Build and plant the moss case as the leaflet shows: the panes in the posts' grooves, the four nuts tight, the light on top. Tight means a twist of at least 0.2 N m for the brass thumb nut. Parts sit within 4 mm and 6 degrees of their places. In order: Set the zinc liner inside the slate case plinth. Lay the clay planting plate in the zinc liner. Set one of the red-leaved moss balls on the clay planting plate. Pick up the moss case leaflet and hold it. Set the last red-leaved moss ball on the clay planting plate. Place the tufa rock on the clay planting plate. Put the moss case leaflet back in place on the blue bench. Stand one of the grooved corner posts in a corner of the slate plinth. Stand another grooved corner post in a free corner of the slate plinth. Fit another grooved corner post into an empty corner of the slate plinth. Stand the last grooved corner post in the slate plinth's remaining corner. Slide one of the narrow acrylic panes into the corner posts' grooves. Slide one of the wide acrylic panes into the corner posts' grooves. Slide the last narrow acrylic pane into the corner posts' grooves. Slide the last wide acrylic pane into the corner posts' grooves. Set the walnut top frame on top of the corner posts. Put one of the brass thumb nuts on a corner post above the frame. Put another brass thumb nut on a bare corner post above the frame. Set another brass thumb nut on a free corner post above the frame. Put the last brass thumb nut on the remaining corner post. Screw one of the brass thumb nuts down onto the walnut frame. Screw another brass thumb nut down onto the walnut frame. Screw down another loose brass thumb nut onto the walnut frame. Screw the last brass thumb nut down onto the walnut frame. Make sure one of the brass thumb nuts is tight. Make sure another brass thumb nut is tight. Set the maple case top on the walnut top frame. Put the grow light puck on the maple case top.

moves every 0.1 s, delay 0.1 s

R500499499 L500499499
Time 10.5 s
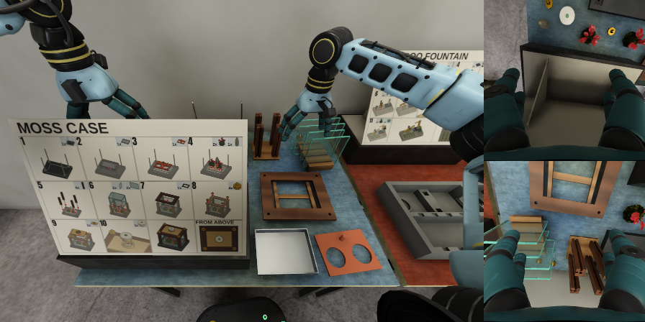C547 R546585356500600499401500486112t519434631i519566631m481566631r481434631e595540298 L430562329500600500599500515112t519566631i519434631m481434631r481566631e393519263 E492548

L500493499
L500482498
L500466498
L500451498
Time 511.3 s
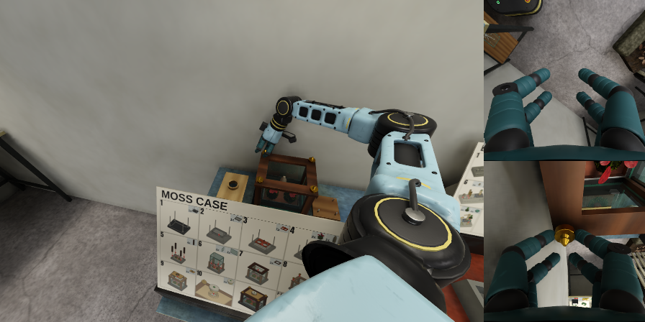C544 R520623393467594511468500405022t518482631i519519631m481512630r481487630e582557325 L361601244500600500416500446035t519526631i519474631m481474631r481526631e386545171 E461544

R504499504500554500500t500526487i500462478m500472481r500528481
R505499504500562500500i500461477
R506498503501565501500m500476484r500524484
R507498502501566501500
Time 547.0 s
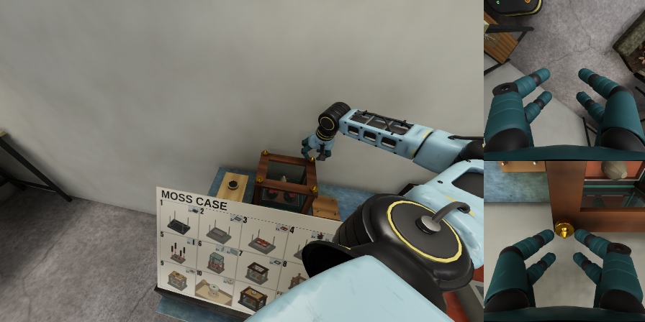C544 R571620384508594533402500522024t519480631i519520631m481520631r481480631e604557299 L361601244500600500416500446035t519526631i519474631m481474631r481526631e386545171 E461544

Rt500505500i500495500m500495500r500505500
R501501500t500505500i500495500m500495500r500505500
R501502499t500505500i500495500m500495500r500505500
R501505499t500505500i500495500m500495500r500505500
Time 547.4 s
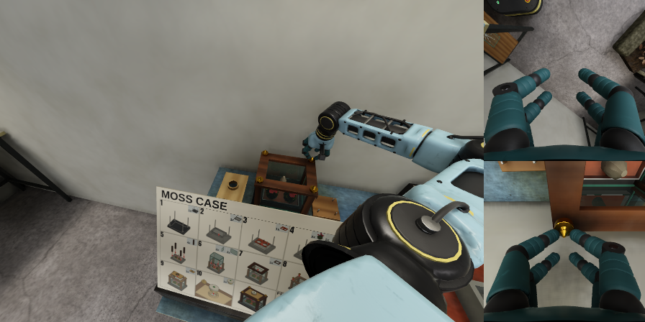C544 R571620384508594533402500522011t519487631i519514631m481514631r481486631e604557300 L361601244500600500416500446035t519526631i519474631m481474631r481526631e386545171 E461544

R500507499t500499500i500499500m500495500r500505500
R500509499m500495500r500505500
R500511499m500495500r500505500
R501511499t500505498i500493497m500494497r500506497
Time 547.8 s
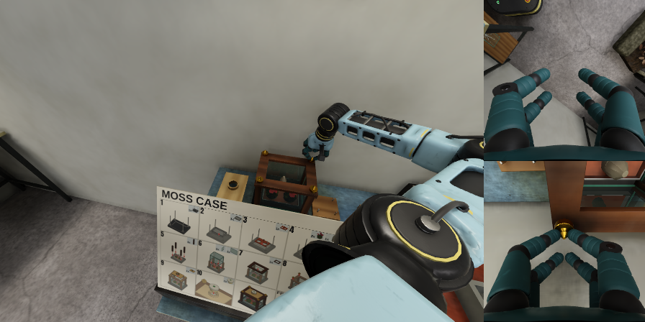C544 R571621385508594534402500522008t518487631i519512631m481508631r481492631e604557301 L361601244500600500416500446035t519526631i519474631m481474631r481526631e386545172 E461544

Rt500515494i500479490m500481489r500519489
R502511499500502500500t500524488i500468480m500470478r500530478
R502511499500505500500t501526486i500464476m500467475r500533475
R503511499500510500500r500532476
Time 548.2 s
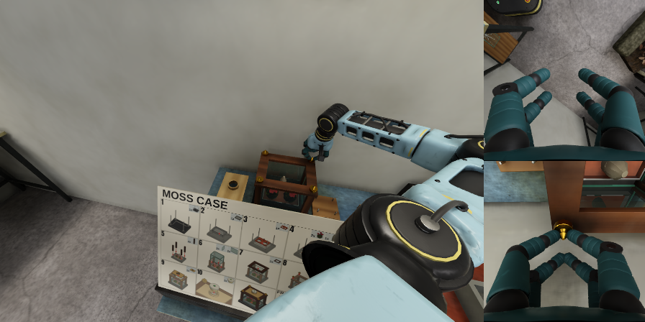C544 R571621385508594534403500523008t518487630i519511630m481505630r481495630e604557301 L361601245500600500416500446035t519526631i519474631m481474631r481526631e386545173 E461544

R503511499499513500500
R503511499499513500500
R503511500499512500500
hold
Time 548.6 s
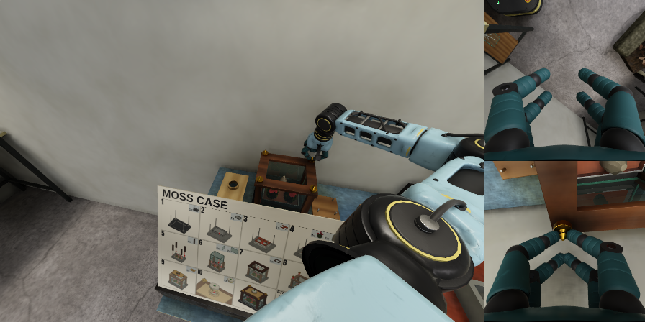C544 R571621385511594533406500533008t517487631i519511630m481505630r481495630e603556303 L361601245500600500416500446035t519526631i519474631m481474631r481526631e387545173 E461544

R503510500
R503510500500503500500
hold
hold
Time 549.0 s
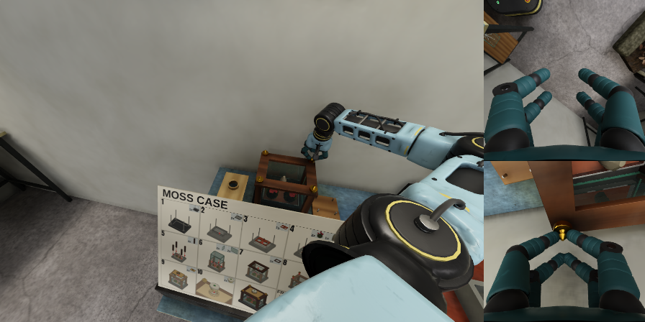C544 R572621385512594532408499538008t516487631i519511630m481505630r481495630e603556303 L361601245500600500416500446035t519526631i519474631m481474631r481526631e387545173 E461544

R503505500i500465477m500469476r500531477
R503500500t502520490i500474485m500478485r500522485e500503499
R503497500t502505497i500493496m500499496r500501496e501503498
R503495500t502494500i500508501m500514501r500486501e501502498
R502495499501496499500t502492501i500511501m500516502r500485502e501501498
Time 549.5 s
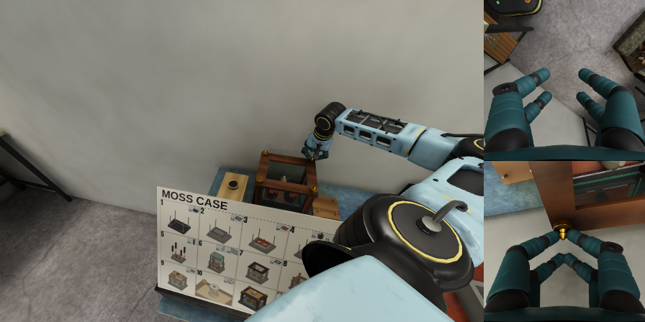C544 R572621384513594531408499539008t517487630i519511630m481506629r481494629e603557301 L361601244500600500416500446035t519526631i519474631m481474631r481526631e386545172 E461544

R500497498501491499500t501491501i500512501
R499498498500486500500t501496501i500506501m500507501r500493501
R498499498500485500500t500499500
R499499499500488500500
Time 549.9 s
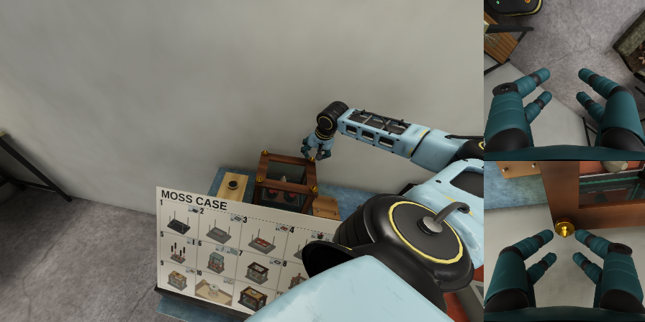C544 R572620384510594533404500529027t519478631i519522631m481520631r481480631e604557300 L361601244500600500416500446035t519526631i519474631m481474631r481526631e386545172 E461544

hold
R500500499
hold
hold
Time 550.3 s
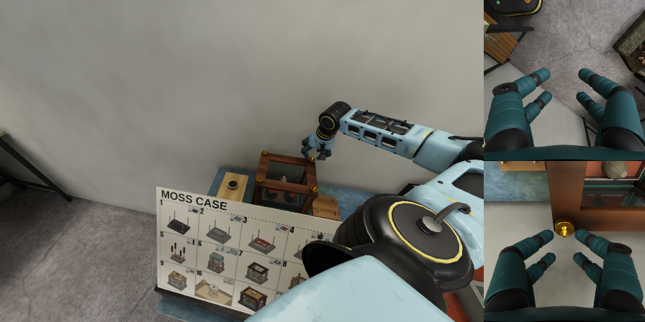C544 R571620384507594534402500521027t518479631i519522631m481521631r481479631e604557299 L361601244500600500416500446035t519526631i519474631m481474631r481526631e386545171 E461544

R500488499t500488500i500511500m500512500r500488500
R499476497
R489467491497500501500
R476468482492500502500
R459479472487500503500i500502500
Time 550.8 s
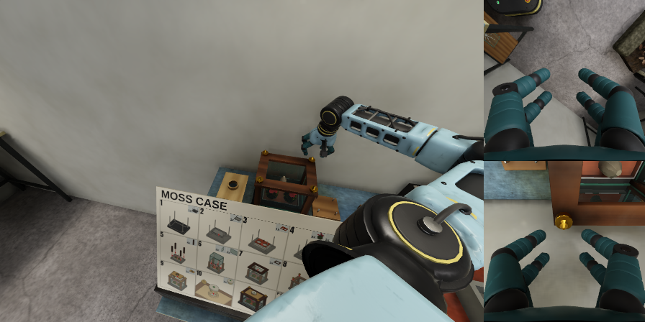C544 R570614383507594533402500521047t518468631i519531631m481531631r481469631e604557298 L361601244500600500416500446035t519526631i519474631m481474631r481526631e386545171 E461544

R445493463483500504500
R439502459480500504500
R440506459480500504500
R449507464483500503500
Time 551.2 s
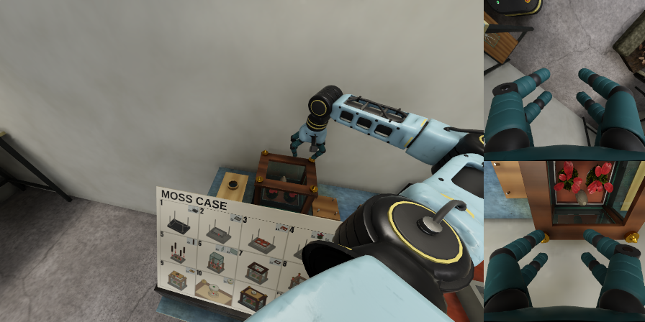C544 R555610373503598518402499522049t518467631i519532631m481533631r481467631e602555304 L361601244500600500416500446035t519526631i519474631m481474631r481526631e386545172 E461544

R461507471487500503500
R476505481491500502500
R488502490
R496501496
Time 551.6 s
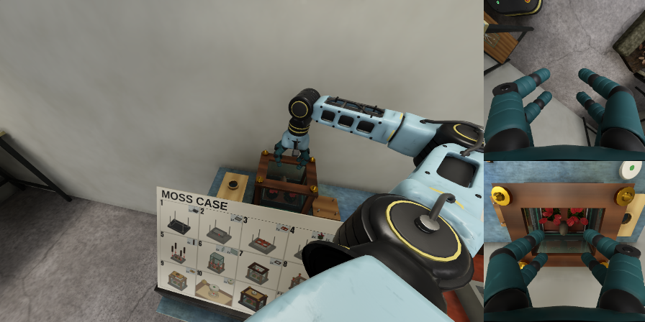C544 R541612363501600502402500522050t518467631i519532631m481533631r481467631e597555310 L361601244500600500416500446035t519526631i519474631m481474631r481526631e386545171 E461544

hold
R500500499
hold
B498499505
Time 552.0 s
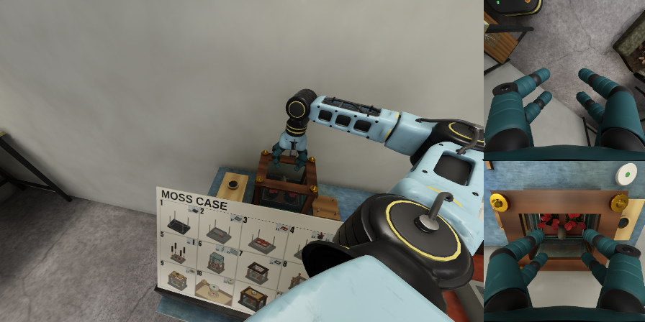C544 R540612362500600500402500522050t518467631i519532631m481533631r481467631e597555311 L361601244500600500416500446035t519526631i519474631m481474631r481526631e386545171 E461544

B494496518
B488492536
B483489552
B481488559
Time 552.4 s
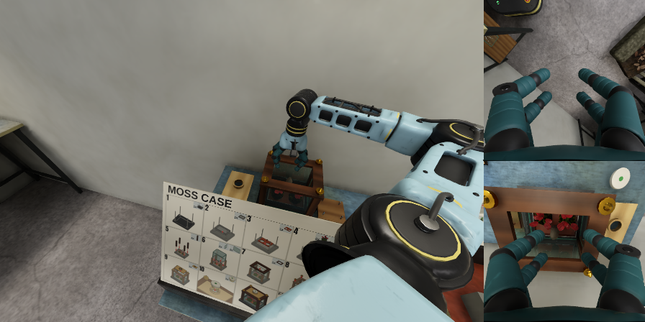C544 R540612362500600500402500522050t518467631i519532631m481533631r481467631e599555309 L362601244500600500416500446035t519526631i519474631m481474631r481526631e385545173 E461544

B481488558
B484489549
B489493534
B495497515
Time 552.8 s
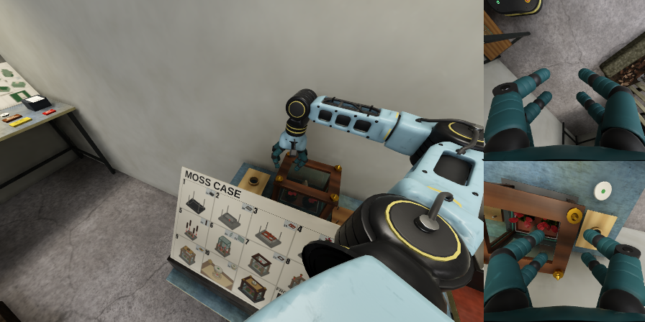C544 R539612363500600500402500522050t518467631i519532631m481533631r481467631e597555311 L361601244500600501416500446035t519526631i519474631m481474631r481526631e384545174 E461544

hold
hold
hold
hold
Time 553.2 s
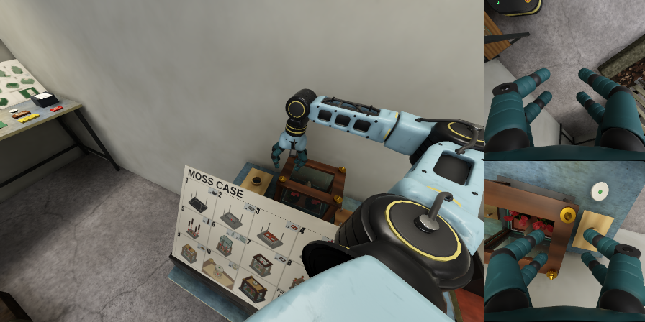C544 R540612362500600500402500522050t518467631i519532631m481533631r481467631e597555311 L361601244500600500416500446035t519526631i519474631m481474631r481526631e387545171 E461544

hold
hold
hold
hold
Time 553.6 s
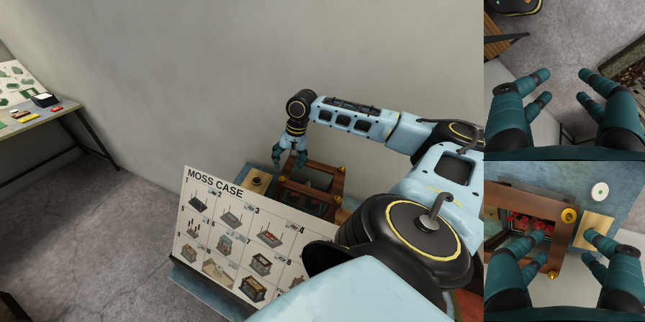C544 R540612362500600500402500522050t518467631i519532631m481533631r481467631e597555311 L361601244500600500416500446035t519526631i519474631m481474631r481526631e386545171 E461544

hold
Re500496500 Le500500502
hold
Re499491501 Le500500502
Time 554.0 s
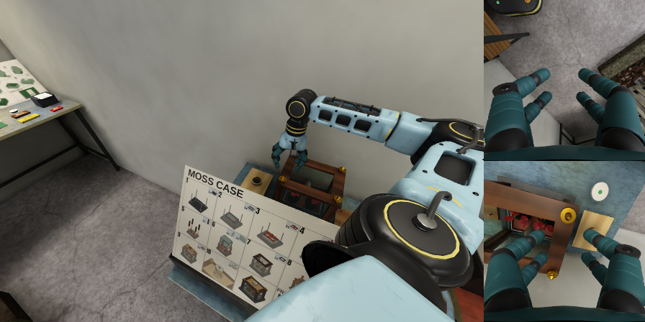C544 R540612362500600500402500522050t518467631i519532631m481533631r481467631e597555311 L361601244500600500416500446035t519526631i519474631m481474631r481526631e386545171 E461544

hold
Re499489501 Le501500501
hold
Re498488500
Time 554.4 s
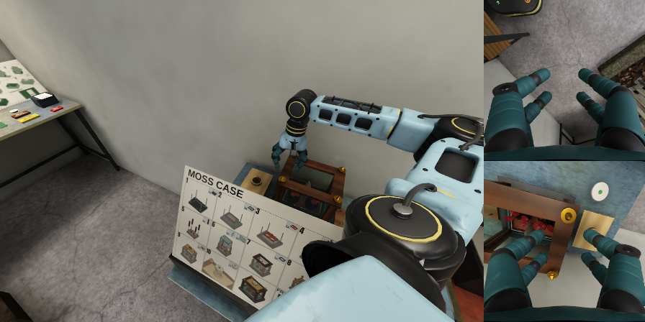C544 R540612362500600500402500522050t518467631i519532631m481533631r481467631e597552311 L361601244500600500416500446035t519526631i519474631m481474631r481526631e386545171 E461544

Re497486501
hold
Re497485501
Re496482501
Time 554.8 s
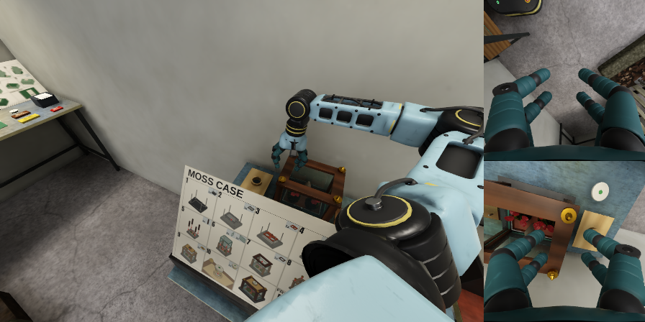C544 R540612362500600500402500522050t518467631i519532631m481533631r481467631e596548311 L361601244500600500416500446035t519526631i519474631m481474631r481526631e386545171 E461544

Re495477501
Re494476501
hold
hold
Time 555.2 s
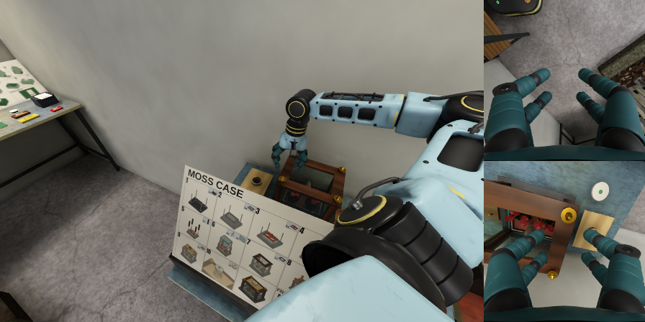C544 R540612362500600500402500522050t518467631i519532631m481533631r481467631e595541312 L361601244500600500416500446035t519526631i519474631m481474631r481526631e386545171 E461544

hold
hold
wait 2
R501499500
R502500503500502501500
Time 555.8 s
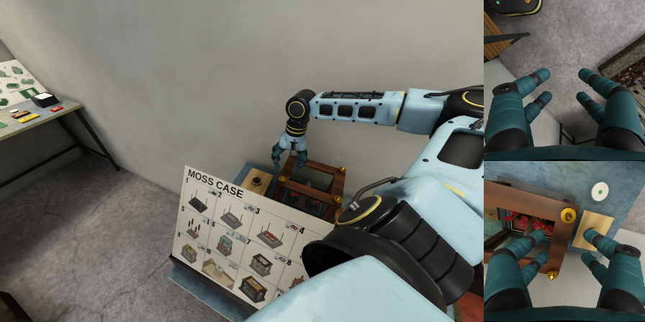C544 R540612362500600500402500522050t518467631i519532631m481533631r481467631e594539312 L361601244500600500416500446035t519526631i519474631m481474631r481526631e386545171 E461544

R503501507500505503500e501512502
R502503512499508504500e502523504
R500504517498510505500e500530507
R496506521497511506500e496534512
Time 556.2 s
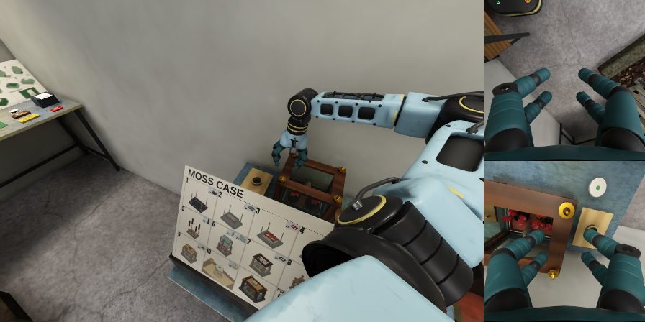C544 R540613365497600499404497527050t518467631i519532631m481533631r481467631e595542312 L361601244500600500416500446035t519526631i519474631m481474631r481526631e386545171 E461544

R490506523497511506500e490536517
R482505525496510505500e484537521
R475501526497509503500e475534526
R469495526497507500500e467527529
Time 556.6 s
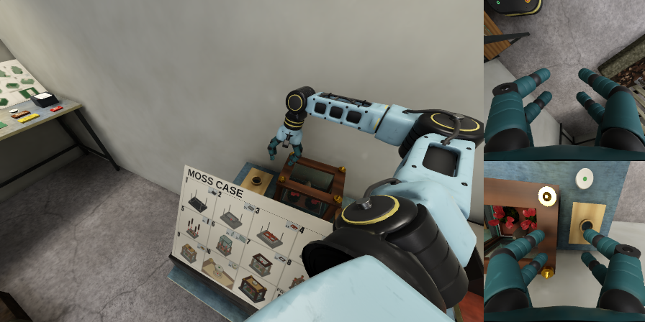C544 R536614373490599495408493539050t518467631i519532631m481533631r481467631e592553316 L361601244500600500416500446035t519526631i519474631m481474631r481526631e386545171 E461544

R465487527499505498500e462513531
R464479526501503496500e460500530
R467471525503502494500e461491526
R473467523505502493500e464486522
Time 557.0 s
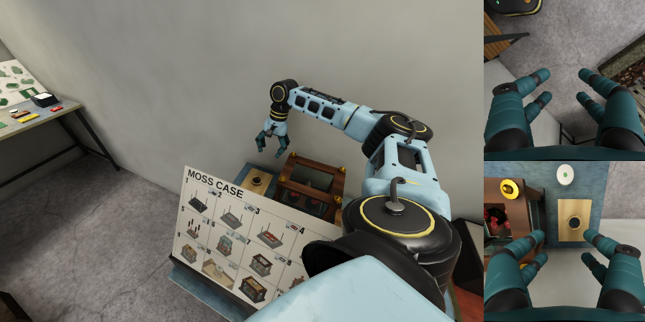C544 R525611382492599493410496544050t518467631i519532631m481533631r481467631e581559325 L361601244500600500416500446035t519526631i519474631m481474631r481526631e386545171 E461544

R479467519506502493500e469486517
R485472515505502495500e476486512 Le500498501
R491480509504501496500
R496488505
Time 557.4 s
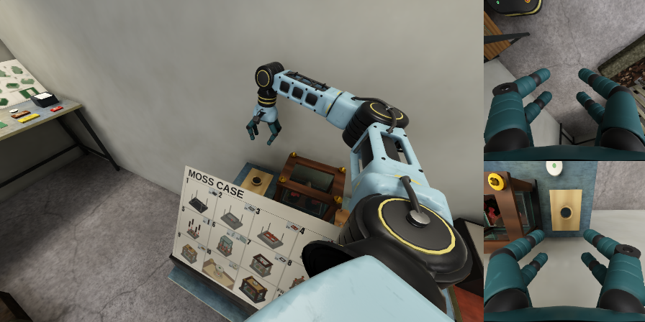C544 R519602388499600498411500546050t518467631i519532631m481533631r481467631e571555332 L361601244500600500416500446035t519526631i519474631m481474631r481526631e387545171 E461544

hold
hold
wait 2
R500513499
R500528499
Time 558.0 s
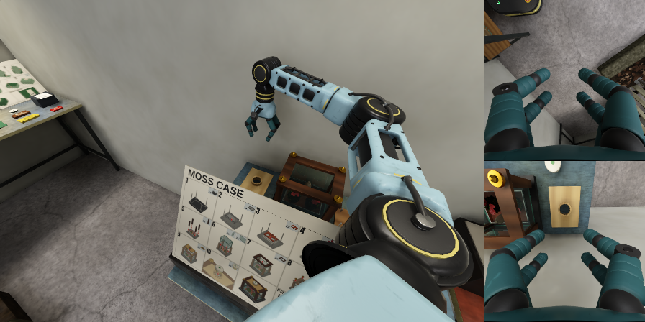C544 R518599389500600500411500546050t518467631i519532631m481533631r481467631e569554332 L361601244500600500416500446035t519526631i519474631m481474631r481526631e387545171 E461544

R500548499
R501563499
R501574499
R501579498
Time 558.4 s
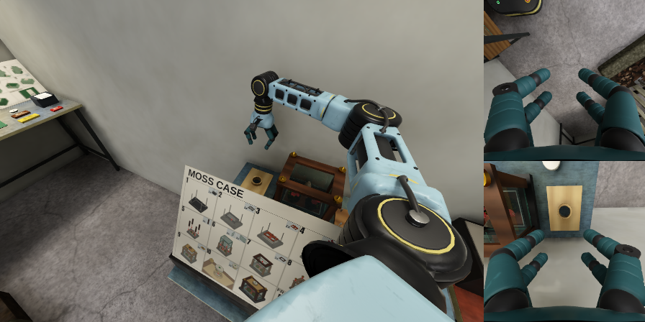C544 R518612389501600500411501546050t518467631i519533631m481533631r481467631e569557332 L361601244500600500416500446035t519526631i519474631m481474631r481526631e387545171 E461544

R501579498e490521501
R501575498e486521502
R501563499
R500549499501500501500
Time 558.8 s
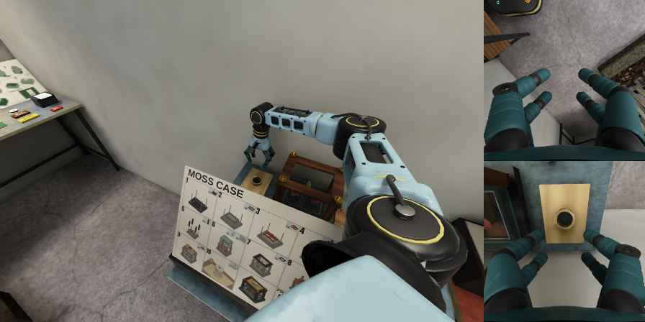C544 R518638389501600499411501546050t518467631i519533631m481533631r481467631e566564333 L361601244500600500416500446035t519526631i519474631m481474631r481526631e387545171 E461544

R500530499
hold
hold
hold
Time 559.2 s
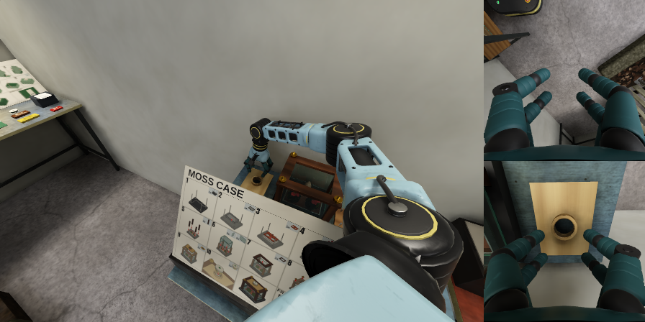C544 R518651389500600500411500546050t518467631i519533631m481533631r481467631e563569333 L361601244500600500416500446035t519526631i519474631m481474631r481526631e387545171 E461544

hold
R501513498
R500526497
R500536497
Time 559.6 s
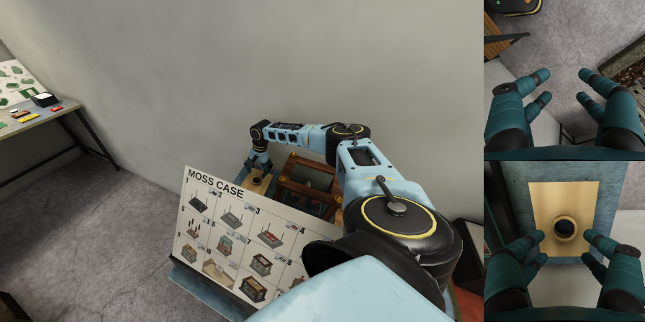C544 R518653389500600500411500546050t518467631i519533631m481533631r481467631e563569333 L361601244500600500416500446035t519526631i519474631m481474631r481526631e387545171 E461544

R500537498
R501533499
R501528499
R501519499
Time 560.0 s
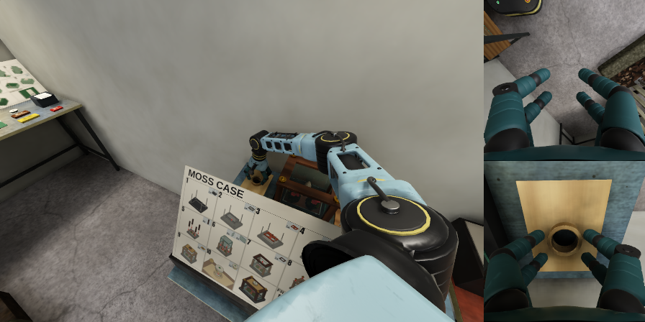C544 R518665389500600500411500546050t518467631i519533631m481533631r481467631e558575333 L361601244500600500416500446035t519526631i519474631m481474631r481526631e387545171 E461544

hold
hold
R500500499
hold
hold
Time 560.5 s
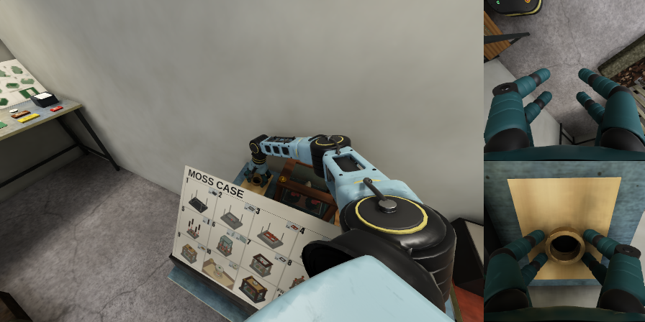C544 R518668389500600500411500546050t518467631i519533631m481533631r481467631e556577332 L361601244500600500416500446035t519526631i519474631m481474631r481526631e387545171 E461544

Rt500505500i500495500m500495500r500505500
hold
Rt500505500i500495500m500495500r500505500
Rt500505500i500495500m500495500r500505500
Rt500502500i500498500m500499500r500501500
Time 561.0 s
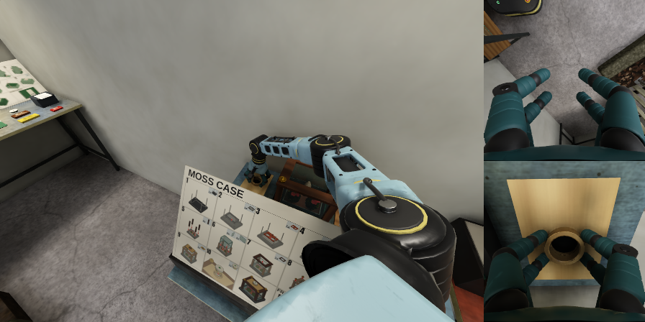C544 R518668389500600500411500546041t518472631i519529631m481529631r481471631e556577332 L361601244500600500416500446035t519526631i519474631m481474631r481526631e387545171 E461544

Rt500507498i500489497m500489497r500511497
Rt500514496i500477493m500478493r500522493
Rt500519493i500470488m500469488r500530488
Rt500518494m500471489r500528489
hold
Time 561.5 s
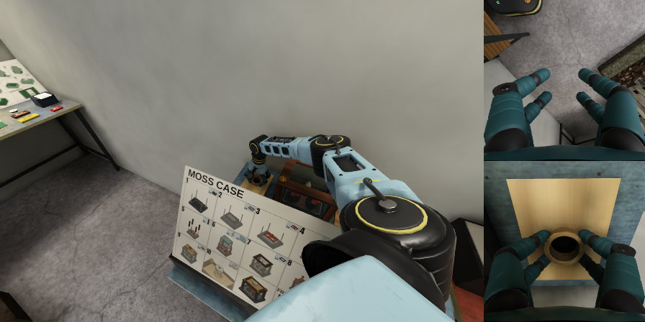C544 R518668389500600500411500546034t519475630i519525631m481526631r481474630e556577332 L361601244500600500416500446035t519526631i519474631m481474631r481526631e387545171 E461544

hold
R501486499
R501471499
R501452499e519475503
R501439499
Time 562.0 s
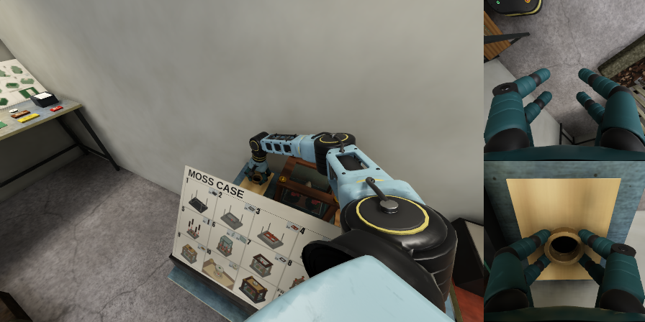C544 R518663389500600500411500546034t519475630i519525631m481526631r481474630e558576332 L361601244500600500416500446035t519526631i519474631m481474631r481526631e387545171 E461544

R500429499
R501425498
R500423499
R502423498
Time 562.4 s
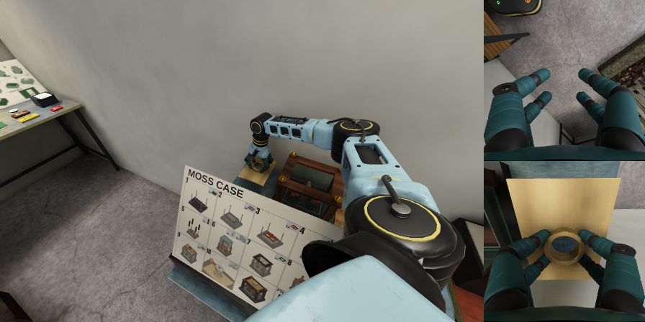C544 R518641389500600501411499546034t519475630i519525631m481526631r481474630e566566333 L361601244500600500416500446035t519526631i519474631m481474631r481526631e387545171 E461544

R507424495499505500500
R515430491499512500500
R529448482499526500500
R543468475500539500500
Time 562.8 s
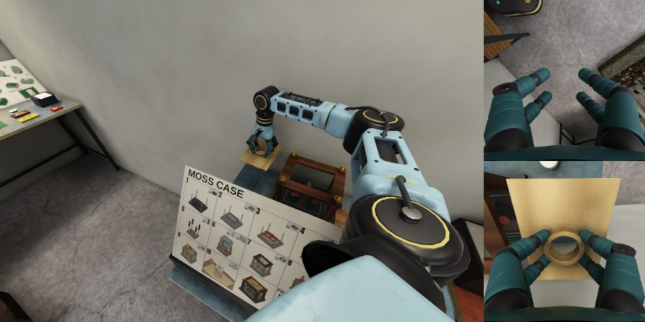C544 R520617387500600501415499553034t519475630i519525631m481526631r481474630e572559331 L361601244500600500416500446035t519526631i519474631m481474631r481526631e387545171 E461544

R554483469500548500500
R558491466500552500500
R559494465499554501500
R559495465499554501500
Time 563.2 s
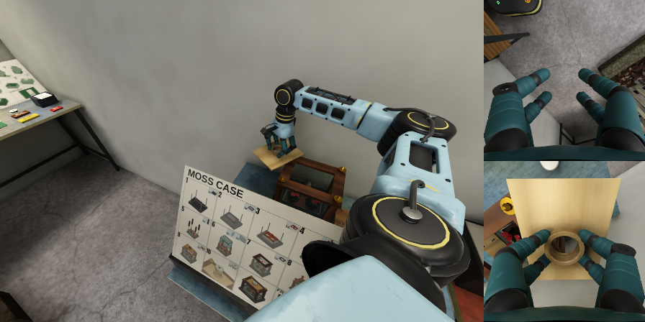C544 R536611378500600502452499588034t519475630i519525631m481526631r481474630e586556322 L361601244500600500416500446035t519526631i519474631m481474631r481526631e386545171 E461544

R559495466499555501500e539491455
R558497466499554500500e535493452
R555506467499551500500e529495454
R549516470499545500500
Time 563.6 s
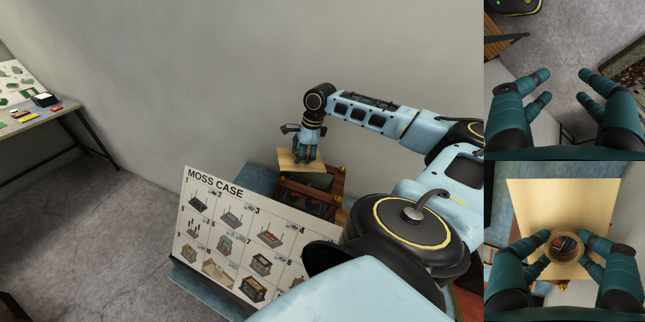C544 R555610368500600501510499599034t519475630i519525631m481526631r481474630e600552307 L361601244500600500416500446035t519526631i519474631m481474631r481526631e386545171 E461544

R535525478499532500500
R520528487500519500500
R508522494
hold
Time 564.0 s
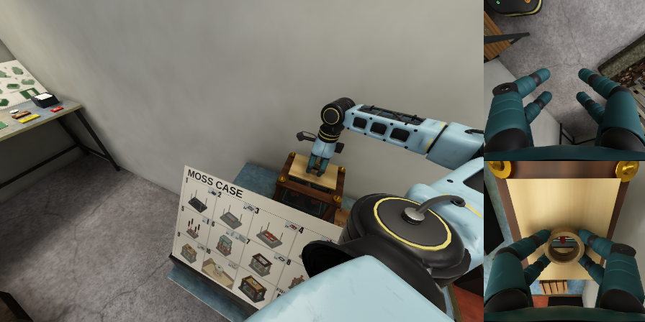C544 R566618362500600501544499590034t519475630i519525631m481526631r481474630e605551297 L361601244500600500416500446035t519526631i519474631m481474631r481526631e386545172 E461544

hold
hold
hold
hold
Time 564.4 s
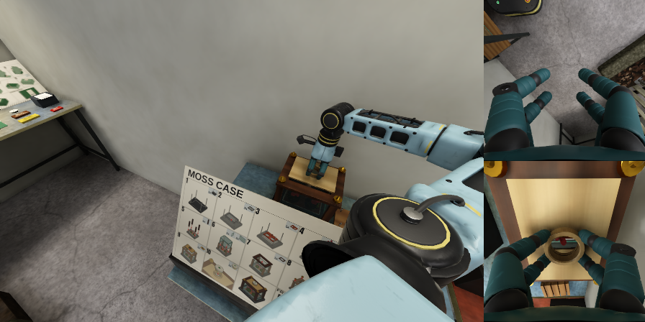C544 R566620361500600501545499589034t519475630i519525631m481526631r481474630e605551296 L361601244500600500416500446035t519526631i519474631m481474631r481526631e386545171 E461544

R500500499
R498502499
R497503499t499516495i501472489m501472489r501528490
R496504499i501472489m501472489r501528490
R497505499499500500500i501472489m501472489r501528490
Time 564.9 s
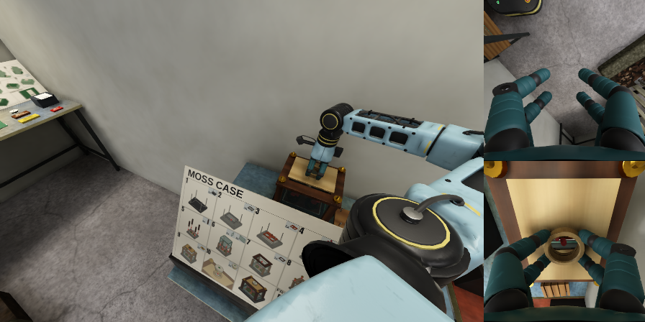C544 R566621361500600501545499589034t519475630i519525631m481526631r481474630e605551296 L361601244500600500416500446035t519526631i519474631m481474631r481526631e386545171 E461544

R498506499i501472489m501472489r501528489
R499506499i501472489m501472489r501528489
R499506499i501472489m501472489r501528489
R500505499i501473489m501472489r501528489
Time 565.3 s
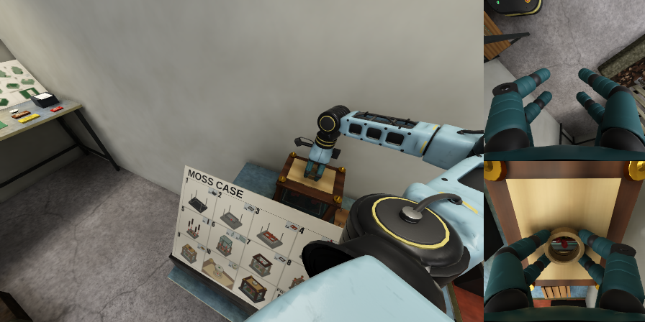C544 R565623361500600500545500589034t519475630i519525631m481526631r481474630e605551298 L361601244500600500416500446035t519526631i519474631m481474631r481526631e386545171 E461544

R500499499500500500500i501472489m501472489r501528489
Ri501472489m501472488r501528489
Ri501472489m501472488r501528489
Ri502472489m502472489r502528489
